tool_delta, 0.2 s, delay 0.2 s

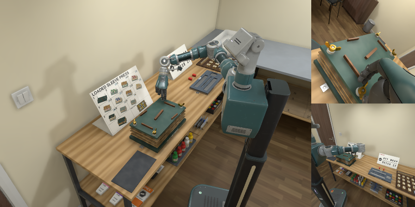R 55 914 1254, 2 100 -1, -19 -1 -98, 20, tips -2 29 122, 23 64 125, 8 65 126, -10 41 66, -22 40 59. Base. Camera 1062, 0 61 79, 100 0 0

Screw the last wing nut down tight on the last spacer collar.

R493497501501498458523t538489500i500526500m489509495r500500500l500500500 B500500500
